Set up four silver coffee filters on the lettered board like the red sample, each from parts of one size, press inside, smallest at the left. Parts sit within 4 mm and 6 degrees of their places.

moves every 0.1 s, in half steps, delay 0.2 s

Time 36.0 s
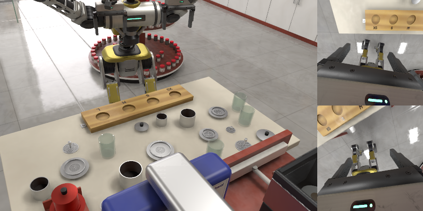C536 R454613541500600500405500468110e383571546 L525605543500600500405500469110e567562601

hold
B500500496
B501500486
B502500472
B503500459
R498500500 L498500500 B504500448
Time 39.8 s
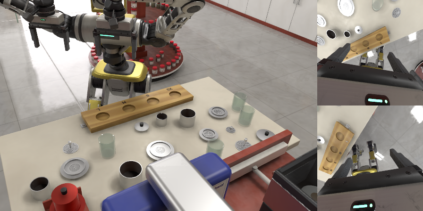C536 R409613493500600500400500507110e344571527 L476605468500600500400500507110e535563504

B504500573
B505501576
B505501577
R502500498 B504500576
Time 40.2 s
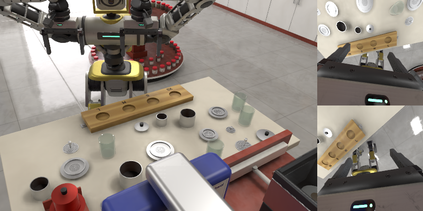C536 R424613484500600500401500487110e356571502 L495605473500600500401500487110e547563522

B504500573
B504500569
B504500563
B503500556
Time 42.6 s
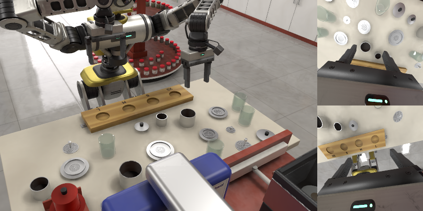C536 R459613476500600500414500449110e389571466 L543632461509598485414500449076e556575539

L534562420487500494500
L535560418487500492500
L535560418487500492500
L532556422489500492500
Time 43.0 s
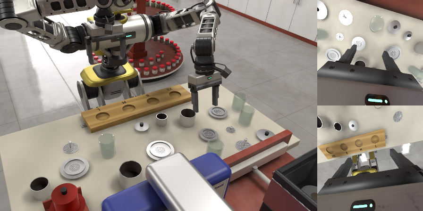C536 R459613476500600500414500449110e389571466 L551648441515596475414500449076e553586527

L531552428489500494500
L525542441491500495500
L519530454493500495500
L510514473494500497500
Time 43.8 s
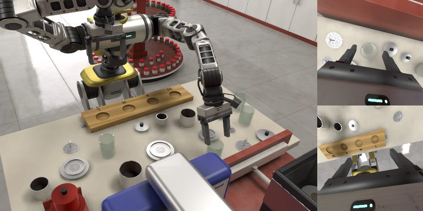C536 R459613476500600500414500449110e389571466 L558659425519593468414500449076e542603514

L502544500
L502550500
L500542500
L500528500
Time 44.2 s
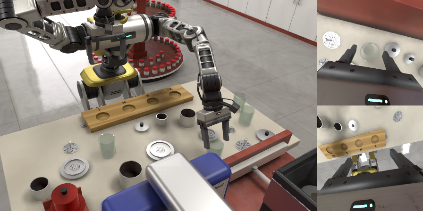C536 R459613476500600500414500449110e389571466 L558667425519593468414500449076e543606514

L500516500
hold
hold
L500500500500500500470
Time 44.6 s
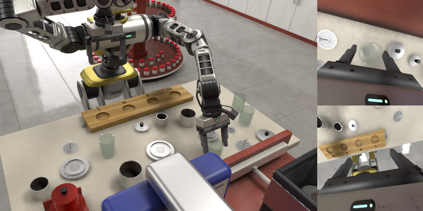C536 R459613476500600500414500449110e389571466 L558671425519593468414500449076e543609513

hold
hold
hold
R498502498 L500496500500500500490
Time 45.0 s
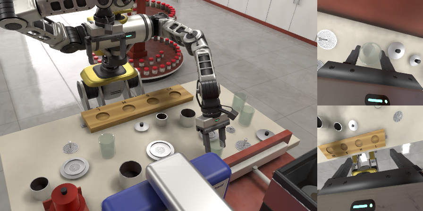C536 R459613476500600500414500449110e389571466 L558671425519593468414500449055e543609513

R495510483498502500500 L496482501500500500490
R489518464496504497500 L489466506e507466509
R482528445496506497500 L472456522500498500500e517442519
R478536434494508497500 L454452537500496500500
R479540428494508497500 L438458551500494500500
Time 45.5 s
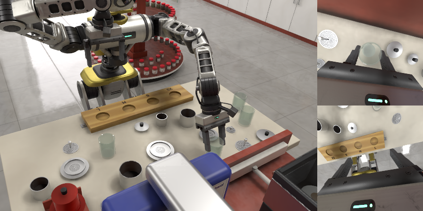C536 R457617469501600498413500451110e386575465 L555665427519593468414500448055e545601516

R479542428494508497500 L426466560500492500500
R477544428494508497500 L421474565502492502500
R477546428492508497500e476530498 L419480567502492502500
R479548428492508497500e480526499 L417486564502492500500
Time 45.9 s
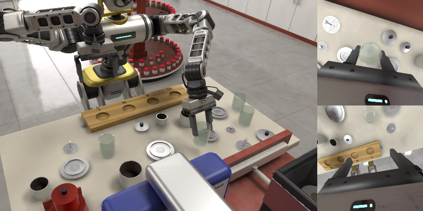C536 R452626453503600494410500457110e379584462 L540657439521593468417500444055e548586523

R478548430492508497500 L417492564502492500500
R478550432494508499500 L415494566500492500500e472454512
R478552434494508499500 L415496566500492500500e466456509
R479554436492508497500 L417500566502492500500e463464504
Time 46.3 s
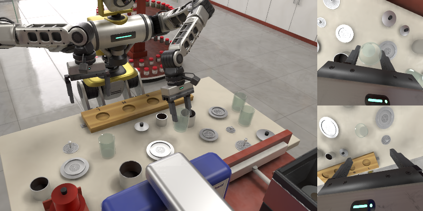C536 R447638437504599490407500462110e376590462 L522655454523592470421500439055e544575527

R479558436494508497500 L417502566502492500500e461468502
R481560438494506497500 L417504566500494500500e455472501
R482562443494506499500 L417504564500494502500e452474499
R484564447494506499500 L417508564502492502500
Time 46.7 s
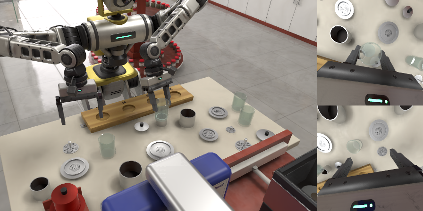C536 R443650423505599485405500467110e374596461 L504655468525592471424500435055e535568528

R485568449494506497500 L417510564502492500500
R486568457494504497500 L422512561500494500500
R489566466496504499500 L431514554500494500500
R493556477 L445518544500494500500
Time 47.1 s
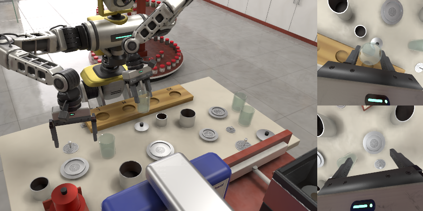C536 R439665412506598482404500471110e375601459 L486657482526593473428500431055e523564526

R496542485498502500500 L461518532e458498494
R497522491 L479510517e476498498
L493502505
hold
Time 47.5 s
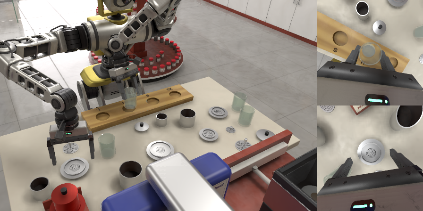C536 R438675408505598480404500473110e376604457 L477660490527592473430500429055e514564525

hold
hold
hold
R500516500 L500512500
R500530500 L498522502
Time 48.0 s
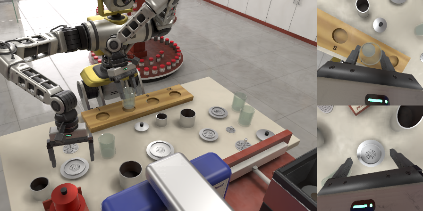C536 R438675408506598480404500473110e376604458 L477661490527593473430500429055e514564525

R500534500 L498526502
R500528500 L500524500e500520484
R500518500e504500499 L500516500e511522483
R500510500 L500508500e510516487
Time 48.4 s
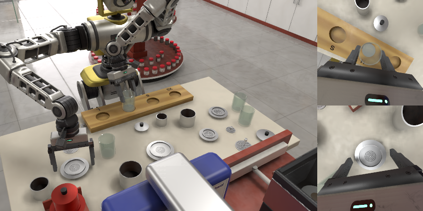C536 R438682408505598480404500473110e377606457 L477666490527593473430500429055e513567522

hold
R500502500
hold
R500500500500500500472
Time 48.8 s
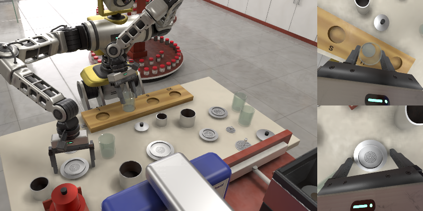C536 R438683408505598480404500473110e378606456 L477666490527593474430500429055e514568521

hold
hold
hold
hold
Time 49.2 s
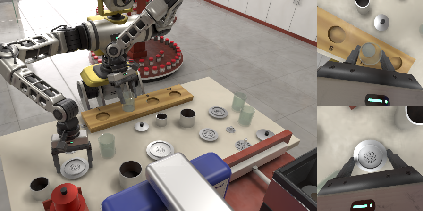C536 R438683408505598480404500473092e378606456 L477666490527593474430500429055e514568521

hold
L500492500
L500480500
L500470500
L500470500
L500480500
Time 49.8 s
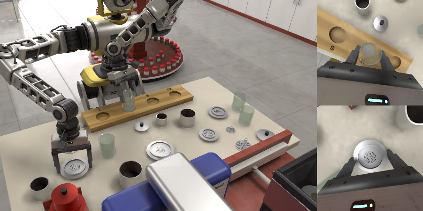C536 R438682408505598480404500473092e378606457 L477663490527593473430500429055e516567522

hold
hold
hold
L500514498
L502526498
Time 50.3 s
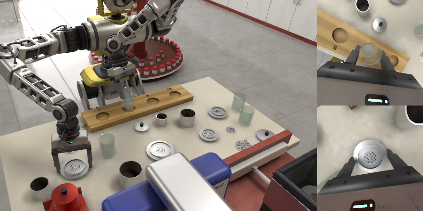C536 R438682408505598480404500473092e378606457 L477660490527593473430500429055e517566523

L502528498
L502522500
L500516500
L498510500
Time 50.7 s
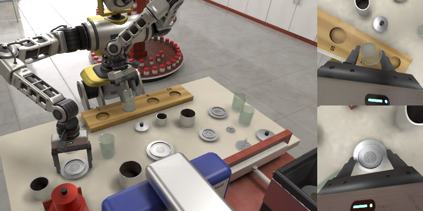C536 R438683408505598480404500473092e378606457 L478666489527593473430500429055e515568521

hold
hold
L500504500502498502515
hold
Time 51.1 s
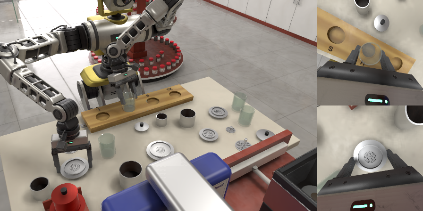C536 R438682408505598480404500473092e378606457 L477667489527592473430500429055e515569520

L500502500500500500500
hold
R500496500
R500482500 L500488500
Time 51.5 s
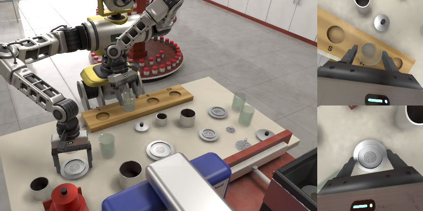C536 R438683408505598480404500473092e378606457 L477667489527593474430500428070e515569520

R500464500 L502472500
R503440507 L504456501
R506424515 L508446499502500502500
R514416528 L521440495503500505500e542478531
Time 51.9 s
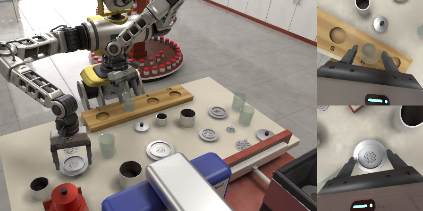C536 R438675409506598480404500473092e376604458 L478661489527593474430500428070e517567522

R522416544 L538444492505500505511
R529426561 L554458488507500507500
R535440574e503470507 L565476486509500507500
R542456583e510470503 L571492485509500507500
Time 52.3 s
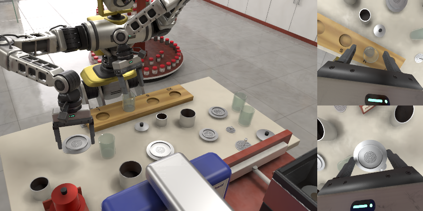C536 R442657418506598480404500473092e374599460 L485650488523595477430500429081e530564529

R543470590e516474498 L571502485509500509500
R544484594e521476495 L571510485509500509500
R546492594e529474492 L571514485509500507500
R544500594e540474490 L571518485509500507500
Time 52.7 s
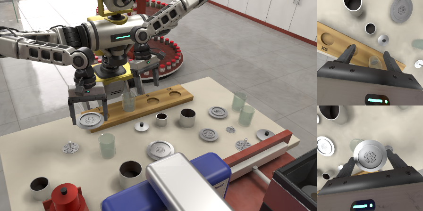C536 R452649437505598480404500473092e378592460 L501650484516597484430500429081e545568534

R544504594e548472489 L569522484509498509500
R546508596e558470489 L567526484509498509500
R546512594e569472488 L567528486507500507500
R544518594e580470492 L567530486507500507500
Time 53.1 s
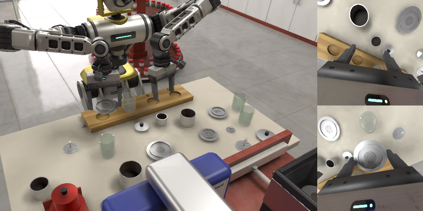C536 R462650458505598480404500473092e388586458 L516654481509599491430500428081e556576537

R544520594 L565530486507500507500
R543520588 L563530487507500507500
R538520581 L556530488507500507500
R530518565 L546526491505500505500
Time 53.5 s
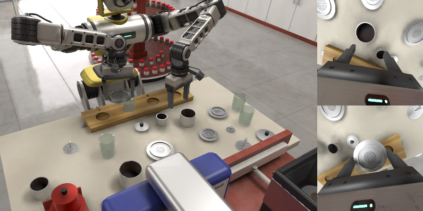C536 R472655481505598480404499473092e408580456 L533662477502600497430500428081e563584539

R523512548 L533520493504500503500
R512506526 L517510495502500502500
R505502509 L504504499
hold
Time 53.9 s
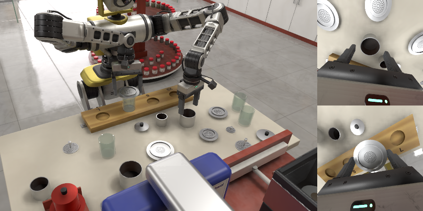C536 R476657490505598480404500473092e421578458 L539666476500600500430500428081e565589539

hold
R500508500 L500518500
R500516500 L498536498
R500520500 L498542500
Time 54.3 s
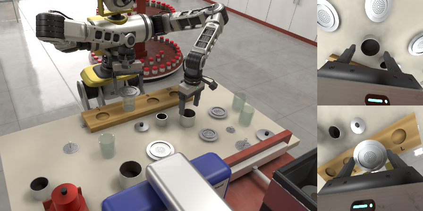C536 R477657490506598480404500473092e421579458 L538667476500600500430500428081e565590539

R498520500e508502501 L500536500e498510490
R500514500 L500526500
R500506500 L500514498
hold
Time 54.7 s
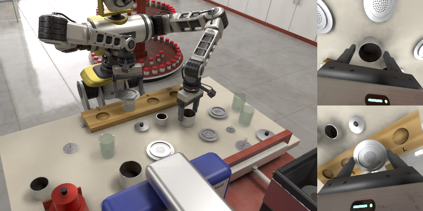C536 R477662490505598480404500473092e423580457 L538675476500600500430500428081e565592537

hold
R500502500500500500515 L500500500500500500470
hold
hold
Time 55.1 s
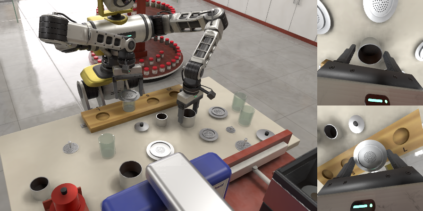C536 R476662490505598480404500473107e423580457 L538676476500600500430500428062e565593537

hold
R500496500 L500496500500500500490
R498482498 L498484502500500500490
R495466495 L494468501
R481460479502500500500 L481452503
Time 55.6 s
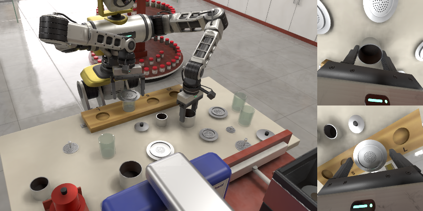C536 R476661490505598480404500473107e422579458 L538675476500600500430500428062e565592537

R464462458504500501460 L466442509
R447474439506500501460 L450436511
R438488428508500503460 L439436513
R435502425508500503467e390540503 L431442516e472458496
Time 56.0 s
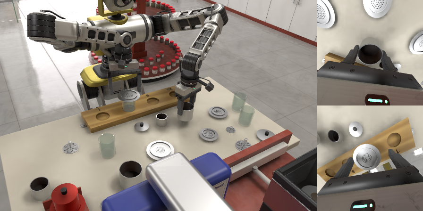C536 R471653483505598482404500473071e405580456 L533664477500600500430500428062e563586539

R435510425508500503500e399542511 L425450517
R435514425508500503500e407544516 L420458518
R436520426508500503500 L418464518
R436524426506500503500 L416470520
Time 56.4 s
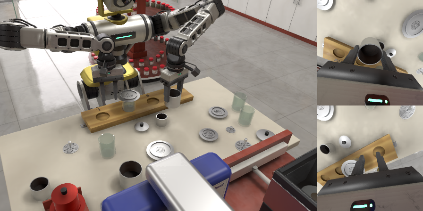C536 R456653467504599489404501473034e382590458 L517652481500600500430500428062e557577537

R436528428506500503500 L414476521
R438532428506500503500 L412482521
R440536430506500503500 L412490519
R443540435506500503500 L416500518e447484474
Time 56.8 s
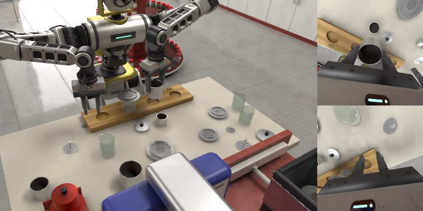C536 R441660449502600495404501473034e369600463 L496645486500600500430500428062e548572533

R450542442506500503500 L425508517e447486476
R461536454 L439514515
R471530465502500500500 L456516509
R485516481 L477510505
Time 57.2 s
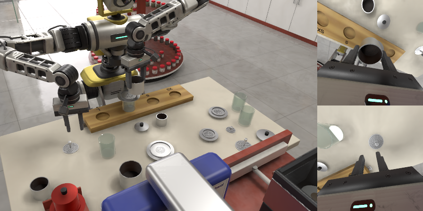C536 R429669436501600499404500473034e364606466 L479646489500600500430500428062e537569527

hold
R502500500 L500500500
hold
R500500500 L500500500
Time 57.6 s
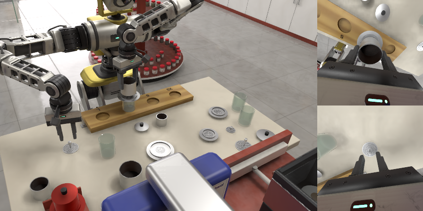C536 R428671434501600500404501473034e363606466 L476648490500600500430500429062e535570526

hold
R500506500 L500504500
R502518500 L500510500
R502526500 L502516502
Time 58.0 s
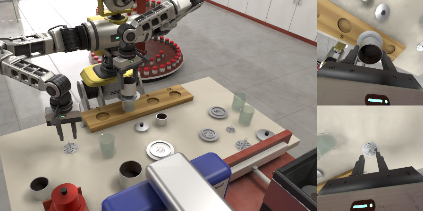C536 R427671433501600500404500473034e363607466 L476648490500600500430500428062e535570526

R500526500 L502520502
R500522500e502496498 L500516500
R500514500 L500508500
L500502500
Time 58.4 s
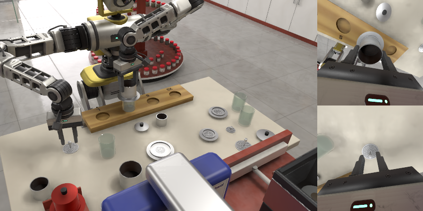C536 R428677434500600500404500473034e364607465 L476652490500600500430500428062e535571525

R498502500
R498502500500500500466 L500500500500500500515
R500500500
hold
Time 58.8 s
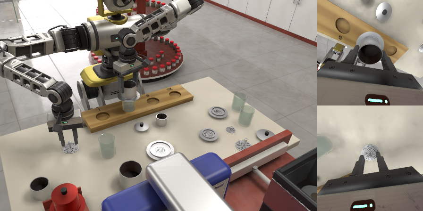C536 R428678433501600500404500473016e364607465 L476652490500600500430500428064e534571525

hold
R500498500 L500498500
R502488502 L500482500
R503474505 L502460500
R512460514 L512440500
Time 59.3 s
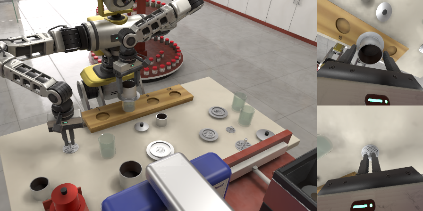C536 R428677434500600500404500473010e364607465 L477651490500600500430500428077e535571525

R520452525 L529428496e521476534
R529446533 L559434495
R534444540 L584448493
R538446542 L602468491
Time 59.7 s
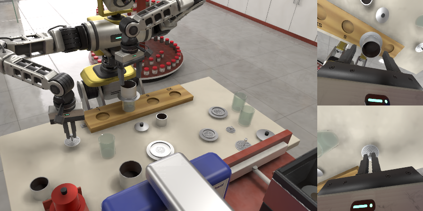C536 R431668437501600500404500473010e365604465 L481638490500600500430500429077e540567532

R538448544 L609486490
R539448546 L609500490e556518541
R541450547 L611508491e551520540
R541454549 L609512490e547526537
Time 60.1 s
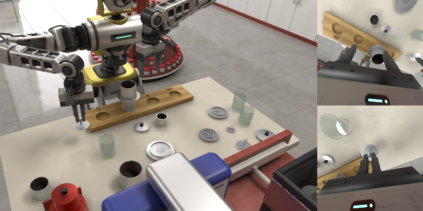C536 R440654448501600499404500473010e369598463 L507632488499600500430499428077e554570542

R543456549e538458492 L609516490e544530533
R543458549 L608520492e538530530
R545460551 L606524492e534530527
R544464553 L607526490e529530523
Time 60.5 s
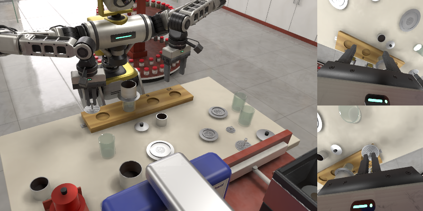C536 R449646458500600500404500473010e377590461 L528635486499600500430499429077e564577550

R546466554 L607528490
R548470556 L606530492
R548476556 L604532492
R550482556 L604534492
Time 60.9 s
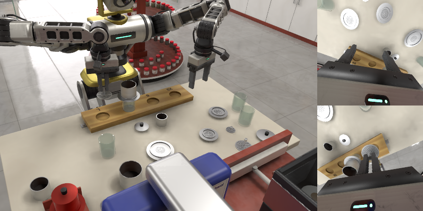C536 R459638470500600500404500473010e389581460 L552641484499600500430500429077e571584554

R550490556e566464506 L603536489
R548500556e564466508 L603538489
R543510551500500500500e562478507 L600540491
R532518539e550490504 L594540492
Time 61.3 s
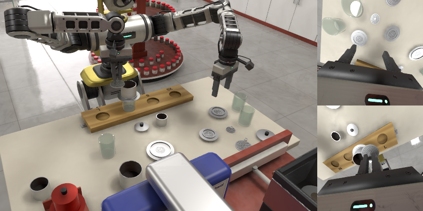C536 R470634482500600499404500473010e403573461 L575649482499600500430500428077e573591553

R524520528e536496501 L586538491
R512512514 L570532490
L552526494
L527514496
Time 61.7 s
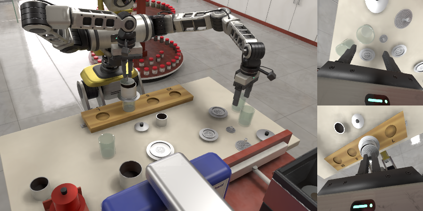C536 R476638490500600500404500473010e411572461 L595658480499600500430500428077e573598548

hold
R500500500
hold
hold
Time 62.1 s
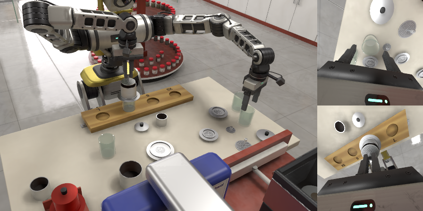C536 R476638490500600500404500473010e411572461 L600660480499600500430500429077e573600546

hold
R500508500 L500512498
R500516500 L500524498
R500524500 L498530498
R500528500 L498528500
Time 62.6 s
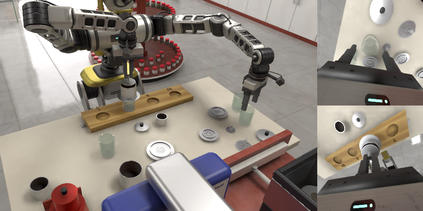C536 R476639490500600500404500473010e412572461 L600662480500600500430500428077e573601546

R500528500 L500524500
R500530500 L502520500
R500532500 L500518500
R500528498 L500516500
